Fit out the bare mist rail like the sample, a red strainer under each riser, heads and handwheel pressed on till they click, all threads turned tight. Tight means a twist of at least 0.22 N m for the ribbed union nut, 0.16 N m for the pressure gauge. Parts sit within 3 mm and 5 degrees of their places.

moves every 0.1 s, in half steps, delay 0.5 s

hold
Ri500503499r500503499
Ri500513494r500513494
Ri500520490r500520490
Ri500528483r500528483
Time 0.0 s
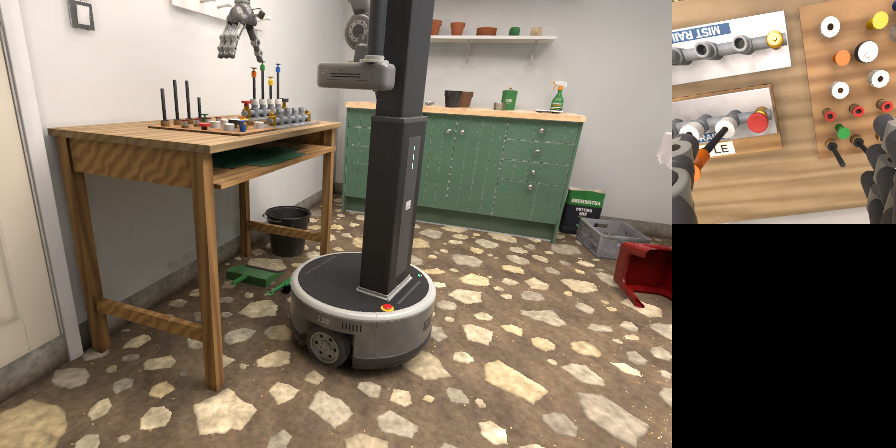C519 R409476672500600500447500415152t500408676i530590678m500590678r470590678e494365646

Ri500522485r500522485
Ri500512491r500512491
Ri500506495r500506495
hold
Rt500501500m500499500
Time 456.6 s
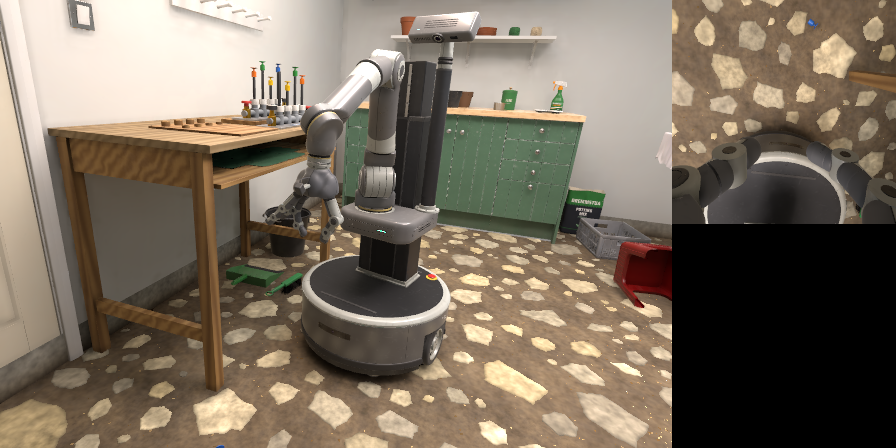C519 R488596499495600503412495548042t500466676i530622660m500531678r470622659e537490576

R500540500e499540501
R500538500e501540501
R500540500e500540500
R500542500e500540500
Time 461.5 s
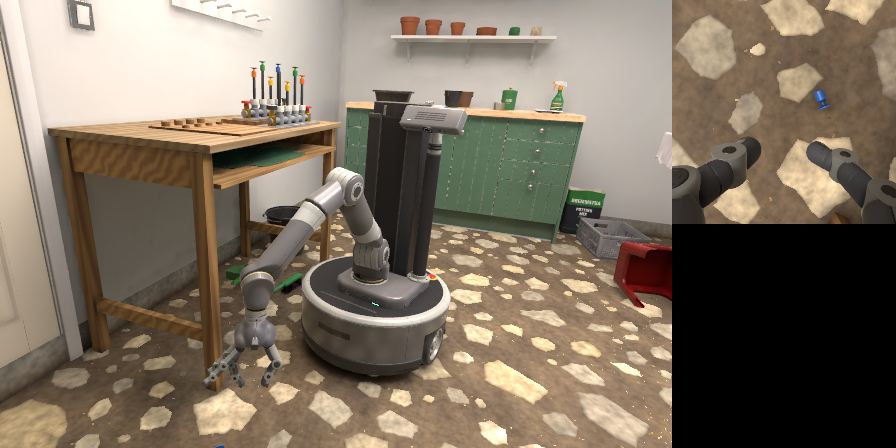C519 R446702478500597475402496483042t500466676i530622660m500531678r470622659e501580551

R469582485493490498500
R489558494
R499528496
hold
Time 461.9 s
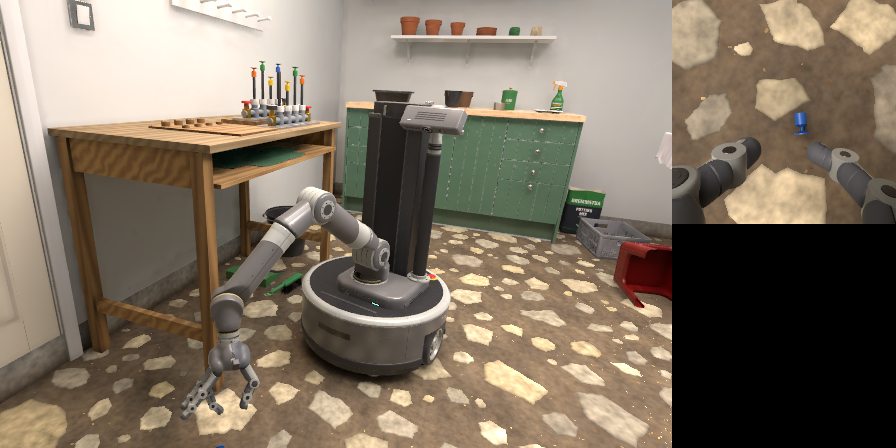C519 R432720471511594467409496459042t500466676i530622660m500531678r470622659e480599548

hold
hold
R499510501496500498500
R497522503493500495500
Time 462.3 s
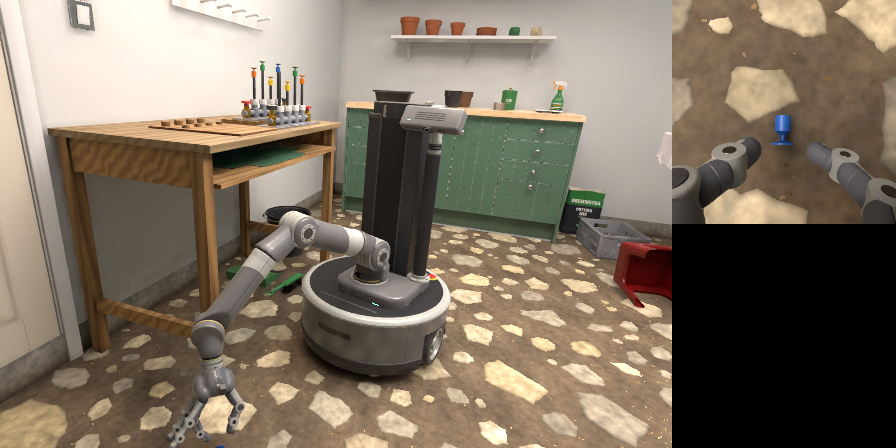C519 R426736469515593465412496453042t500466676i530622660m500531678r470622659e473611546

R497538503492500494500
R500546500492500497500
R499544501
R500530500497500500500
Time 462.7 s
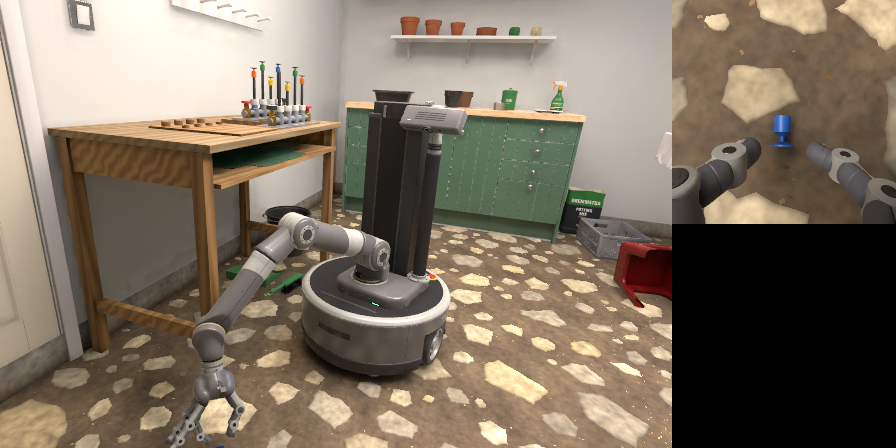C519 R426736468514592464412495453042t500466676i530622660m500531678r470622659e472611547

R500514500
hold
hold
hold
